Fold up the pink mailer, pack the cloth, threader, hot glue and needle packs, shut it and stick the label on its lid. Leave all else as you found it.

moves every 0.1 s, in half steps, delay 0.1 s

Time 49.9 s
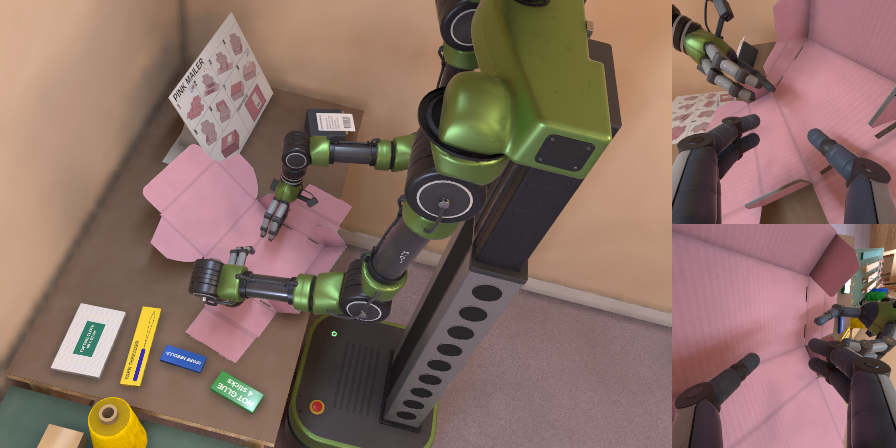C552 R507826485473572436473430434053t500465645i512534647m488534647e602758511 L494826458528549582523580444052t500535646i512466647m488466647e556758405

R526520459516512493500 L520518497480534533500
R520518465514510493500 L518518497482534533500
R515516475510508496500 L518518495482534535500
R509514482508508496500 L514516495482534533500
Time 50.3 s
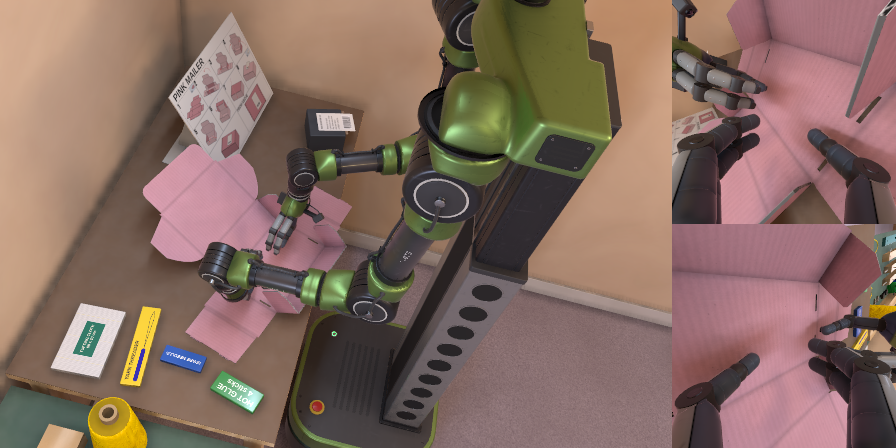C552 R511830479472578444465438430053t500465645i512534647m488534647e604758514 L497829457532564570497575434052t500535646i512466647m488466647e560758405

R506512490508506498500 L512514495482532533500
R502510494506506498500 L510512498483530529500
R500518498 L506510500487526525500
R500524498 L504510500489520519500
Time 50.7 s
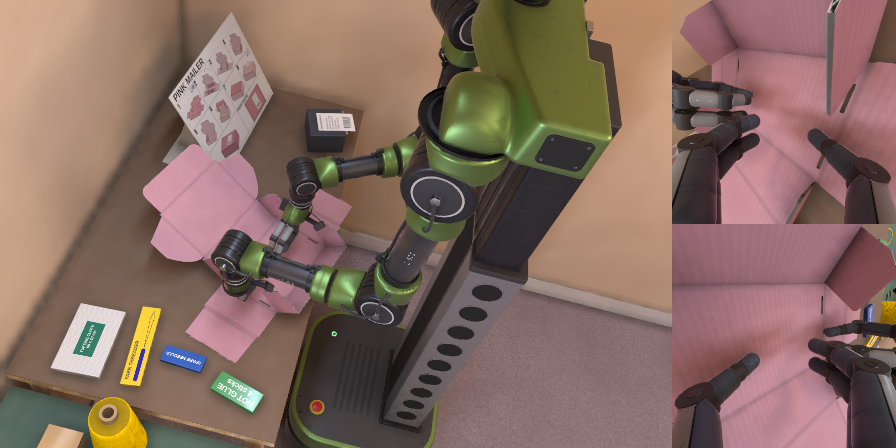C552 R512833477472581448461441429053t500465645i512534647m488534647e603758514 L499832456531574559474567430052t500535646i512466647m488466647e564759404

R502526498 L504516500
R500520498 L502524500
R500514498 L504526502
R500512498 L502520502500500502500
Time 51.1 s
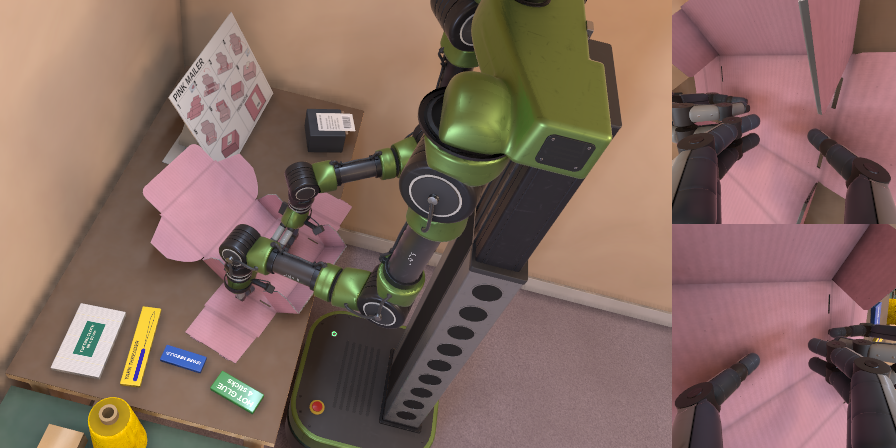C552 R512836476471581450460442429053t500465645i512534647m488534647e601758514 L499834456530581551461559430052t500535646i512466647m488466647e566759404

R500510496500500500500t500497501 L502514502
L504512502t500502500
Rt500495502 Lt500504500
Rt500494502
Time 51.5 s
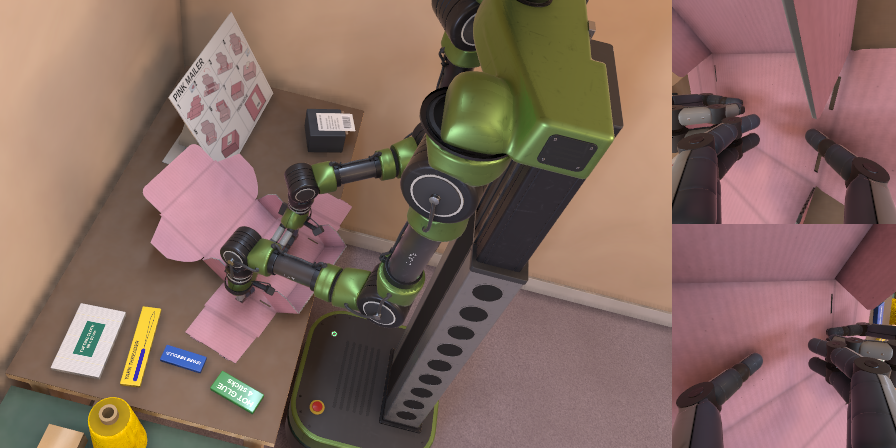C552 R512837476471582450460443429049t500468644i512534647m488534647e601758514 L499837456529581551460558429049t500532645i512466647m488466647e565759404

Rt500493502 Lt500507501
Rt500492502
Rt500491502 Lt500508502
Lt500509502
R498508498498498500500t500490502 L502508502502498498500t500510502
R494508498498496500500t500490502 L500508500502496498500t500510502
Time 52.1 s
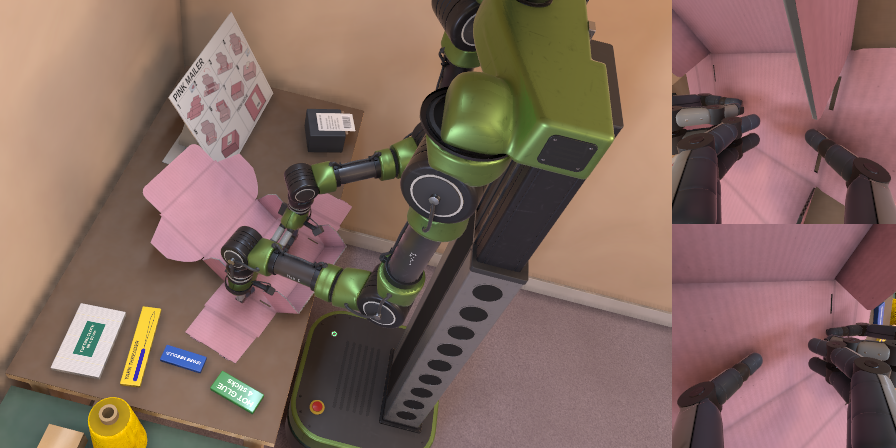C552 R512837476472582451460443428050t500468645i512534647m488534647e601758514 L499837456528581551460558429049t500532644i512466647m488466647e565759404

R488508499498492500500t500489502 L498508498502492498500t500511502
R480508499498488500500 L494508496502488498500t500512502
R472510501498484502500t500488502 L490508496502484498500t500513502
R468510504498480502500 L486508497502480498500t500514502
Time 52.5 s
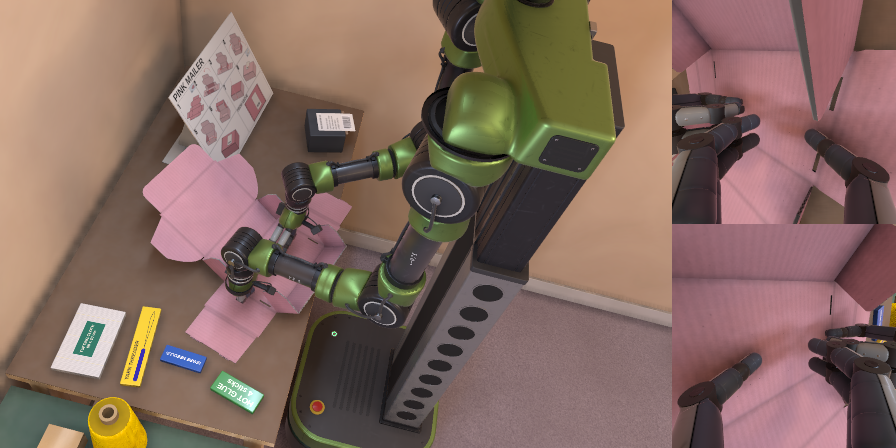C552 R511837476474582449462443427051t500467645i512534647m488534647e599758513 L499837456526581552463558428048t500531645i512466647m488466647e565759404

R466510508498478502500t500488502 L484508499502478500500t500515502
R464510510498478502500t500487502 L484508501500478500500t500517502
R465510516498478502500t500486502 L486508507500480500500t500518502
R467510520498478502500t500485501 L487508511500480500500
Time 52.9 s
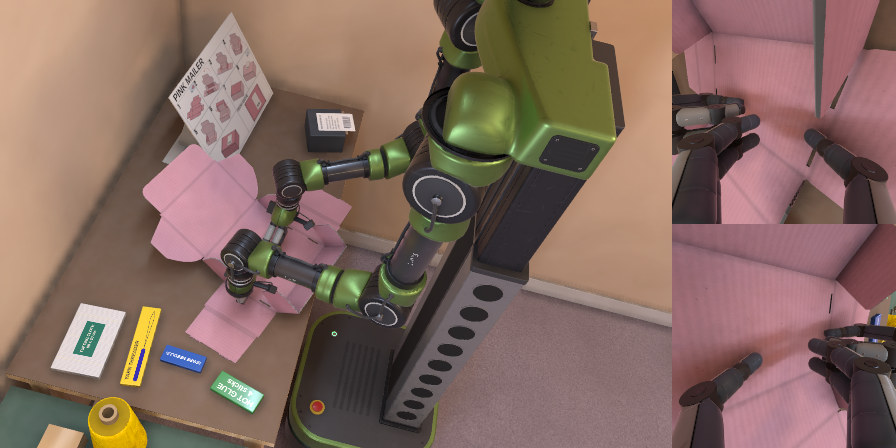C552 R507836477480582446471443423050t500467646i512534647m488534647e594759512 L497837456521581555472559424048t500531645i512466647m488466647e565759404

R469510522500480502500 L487508515502480500500t500519501
R471510523500480502500t500484501 L487510519502482500500t500519501
R475510523500484500500 L489510519502484500500t500520501
R481510521500486500500t500483501 L491512516502488500500
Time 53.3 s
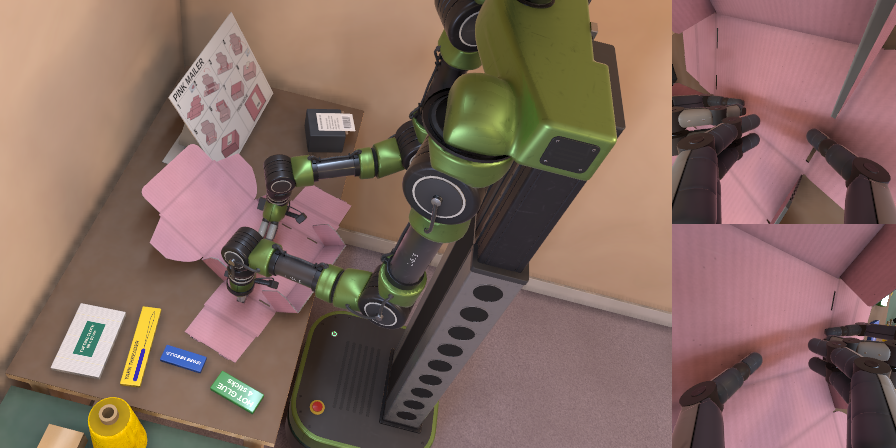C552 R502836480486582444480443421050t500467646i512534647m488534647e589759511 L495836458515581556480558421051t500534645i512466647m488466647e565759404

R485510517500490500500 L493514514502490500500
Rt500482500
hold
Rt500481500
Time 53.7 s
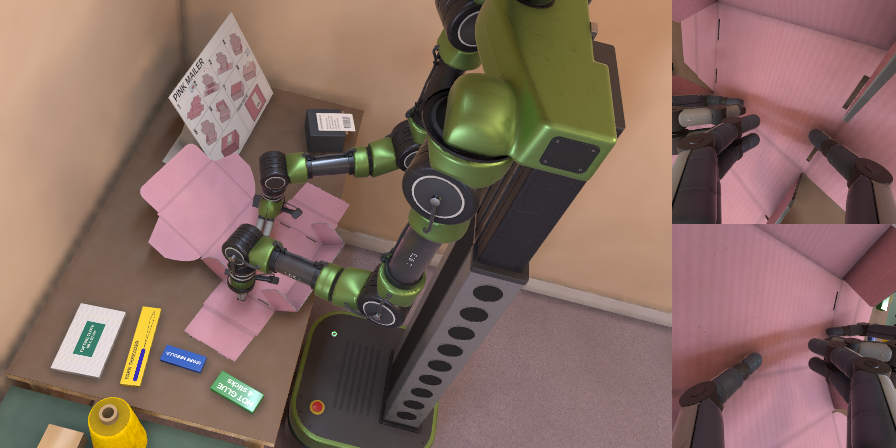C552 R500836482489582444483443420051t500467646i512534647m488534647e586759510 L495836459512582556484557420053t500536645i512466647m488466647e565759404

Rt500481500
Rt500481500
Rt500481500
Rt500481500
hold
Rt500480501
L498512506
R500500504 L498504506
R498492506500502500500 L498494504506502500500
R496492510506510498500t500481500 L496492492504512500500
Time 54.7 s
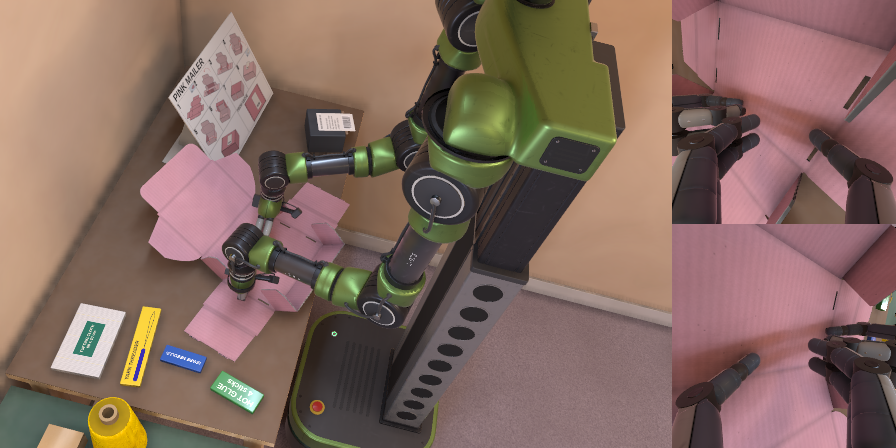C552 R500836482489582444484443420053t500464646i512534647m488534647e586759510 L495836459511582556484557419054t500537646i512466647m488466647e565759404

R495498516512522495500 L495492476504524500500t500513500
R493504518516530493500t500489499 L496494462502532500500t500509500
R493506518518534493500t500493500 L498496454502536500500t500506500
R493506518520536493500t500496500 L500500452502536500500t500502500
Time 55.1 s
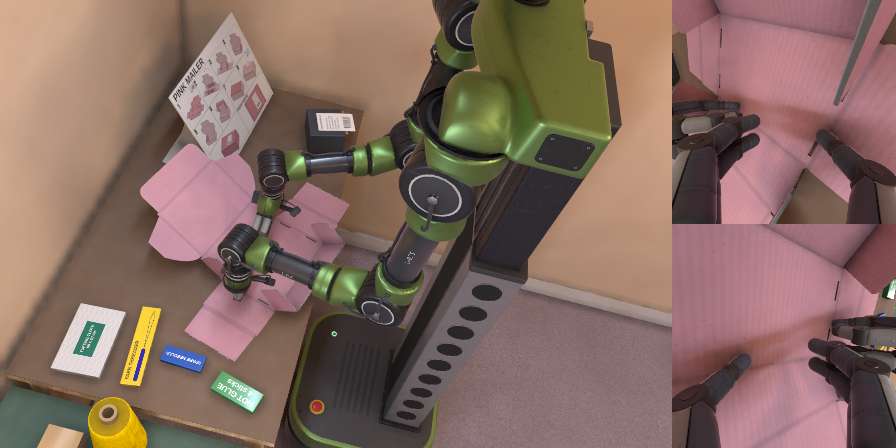C552 R499835484485585449475447419063t500454646i512534647m488534647e586759510 L494834457517581556477558422062t500545647i512466647m488466647e565759404

R491506520520534493500t500498500 L500506456500534500500t500499499
R489506519514526495500t500501500 L500512468500526500500t500497499
R485506517t500503500 L499516482t500496499
R481506513t500505500 L502516494t500497500
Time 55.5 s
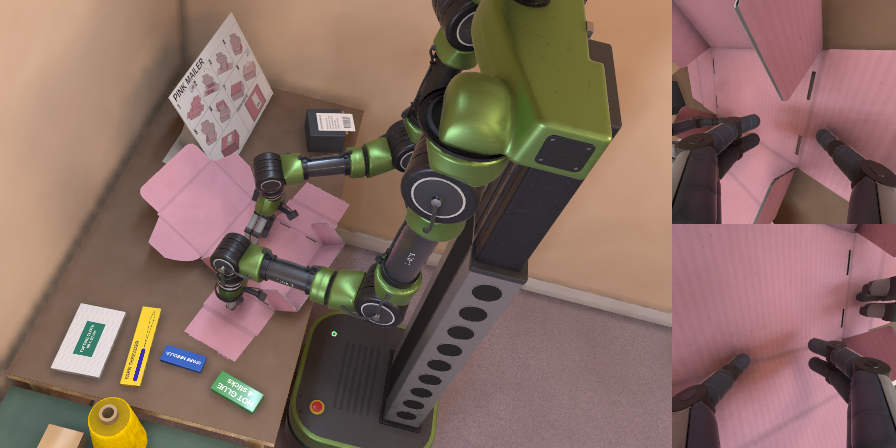C552 R497836487481590461459457420063t500454646i512534647m488534647e583759510 L494835450527581552463559428060t500543646i512466647m488466647e564759404

R479504513t500505500 L502516498t500498500
R478502509500498500500t500505500 L502512500500498500500
R480500507500496500500t500505500 L502510502500494500500t500502501
R478500503500492500500t500505500 L502508502500490500500
